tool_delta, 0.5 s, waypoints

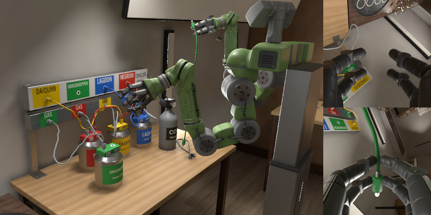R 179 49 1596, -82 22 -53, 43 -38 -82, 2, tips 18 -7 148, 18 12 148, -18 14 146, -18 -14 146. L -123 314 1107, -86 49 -15, -25 -66 -71, 34, tips 18 25 146, 18 -25 147, -18 -25 146, -18 25 147. Base. Camera 767, 1 28 96, 100 -4 0

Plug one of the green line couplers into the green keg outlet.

R489520701456520539498t500520490i500472485m500477489r500523490 L501501501500500500499t500499500i500500500m500500500r500500500 B500500500
